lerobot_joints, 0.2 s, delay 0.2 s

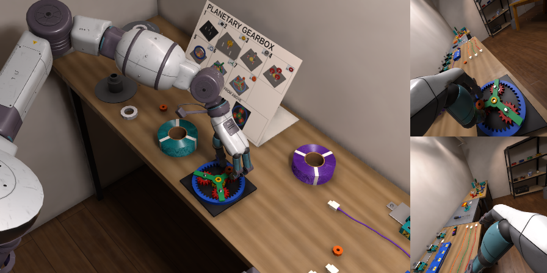R joints 20 104 34 138 -127 90 -27, 647 -413 273, 77 14 -62, 16 -99 -2, 119, tips 21 -14 152, 30 130 154, 6 130 155. L joints 154 52 -125 102 128 -44 -40, 748 189 54, 0 0 -100, -35 94 0, 30, tips 21 -33 153, 34 -84 154, 9 -84 154. Torso joints 292. Base. Camera 318 -625 1143, 27 63 -72, 92 -39 0
{"right_j1.pos": 19.9, "right_j2.pos": 103.8, "right_j3.pos": 34.4, "right_j4.pos": 138.3, "right_j5.pos": -127.1, "right_j6.pos": 89.7, "right_j7.pos": -26.9, "right_grip.pos": 100, "right_thumb_x.pos": 21.4, "right_thumb_y.pos": -13.6, "right_thumb_z.pos": 151.9, "right_index_x.pos": 29.9, "right_index_y.pos": 129.6, "right_index_z.pos": 153.6, "right_middle_x.pos": 5.8, "right_middle_y.pos": 130.2, "right_middle_z.pos": 154.5, "left_j1.pos": 153.8, "left_j2.pos": 51.9, "left_j3.pos": -125.0, "left_j4.pos": 101.6, "left_j5.pos": 128.2, "left_j6.pos": -43.7, "left_j7.pos": -39.8, "left_grip.pos": 25, "left_thumb_x.pos": 21.2, "left_thumb_y.pos": -32.9, "left_thumb_z.pos": 152.6, "left_index_x.pos": 33.9, "left_index_y.pos": -83.5, "left_index_z.pos": 154.2, "left_middle_x.pos": 8.8, "left_middle_y.pos": -83.5, "left_middle_z.pos": 154.0, "t1.pos": 291.9, "forward.pos": 0.0, "left.pos": 0.0, "turn_left.pos": 0.0}

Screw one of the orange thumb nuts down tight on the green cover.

{"right_j1.pos": 20.0, "right_j2.pos": 104.0, "right_j3.pos": 34.5, "right_j4.pos": 138.3, "right_j5.pos": -127.0, "right_j6.pos": 89.8, "right_j7.pos": -26.9, "right_grip.pos": 100, "right_thumb_x.pos": 21.2, "right_thumb_y.pos": -13.5, "right_thumb_z.pos": 151.9, "right_index_x.pos": 30.0, "right_index_y.pos": 129.5, "right_index_z.pos": 153.6, "right_middle_x.pos": 5.7, "right_middle_y.pos": 130.2, "right_middle_z.pos": 154.5, "left_j1.pos": 152.9, "left_j2.pos": 52.2, "left_j3.pos": -123.7, "left_j4.pos": 101.7, "left_j5.pos": 126.6, "left_j6.pos": -44.3, "left_j7.pos": -38.8, "left_grip.pos": 20, "left_thumb_x.pos": 21.2, "left_thumb_y.pos": -35.9, "left_thumb_z.pos": 152.6, "left_index_x.pos": 33.9, "left_index_y.pos": -80.5, "left_index_z.pos": 154.2, "left_middle_x.pos": 8.8, "left_middle_y.pos": -79.5, "left_middle_z.pos": 154.0, "t1.pos": 291.2, "forward.pos": 0.0, "left.pos": 0.1, "turn_left.pos": 0.0}
